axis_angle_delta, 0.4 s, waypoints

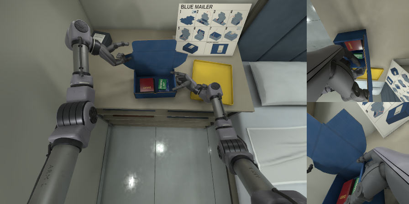R 597 -185 882, 10 99 -7, 99 -11 -10, 71, tips 15 -12 123, 26 105 125, 5 43 74, -11 40 66, -27 37 59. L 696 46 1052, 24 -97 -9, 40 1 92, 40, tips 15 -9 124, 24 -84 126, 5 -43 74, -11 -40 66, -27 -38 59. Base. Head -9 69. Camera 215 -8 1576, 36 -5 -93, -15 -99 0

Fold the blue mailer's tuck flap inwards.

right position: 0.0 0.0 -0.5; rotation: -0.66 0.70 0.26 0.1; gripper: 7.0; thumb: 0.0 0.0 0.0; index: 0.0 0.0 0.0; middle: 0.0 0.0 0.0; ring: 0.0 0.0 0.0; little: 0.0 0.0 0.0
left position: 0.9 -3.9 0.0; rotation: 0.11 -0.61 0.78 0.6; gripper: 4.1; thumb: 0.0 0.0 0.0; index: 0.0 0.0 0.0; middle: 0.0 0.0 0.0; ring: 0.0 0.0 -0.1; little: 0.0 0.0 0.0
base: 0.0 0.0 0.0
head: 0.1 0.0
